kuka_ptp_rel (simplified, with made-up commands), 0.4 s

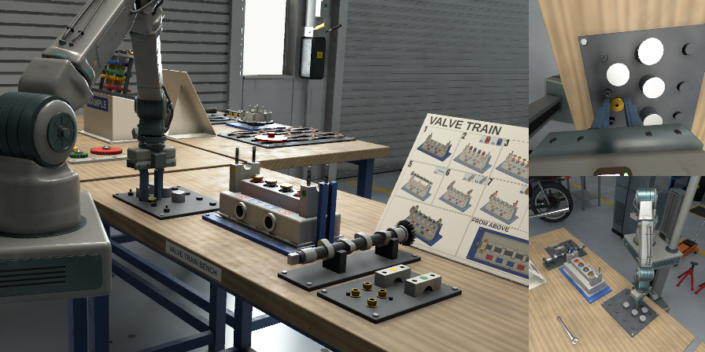R joints -47 44 15 101 -18 37 -37, 334 443 844, 0 0 -100, 95 33 0, 25. Torso joints 527. Base. Camera 50 -1123 1244, 34 92 -21, 94 -34 4

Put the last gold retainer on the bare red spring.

PTP_REL {A1 0.13, A2 -0.52, A3 0.20, A4 0.01, A5 0.14, A6 0.53, A7 -0.10}
GRIP(0.0)
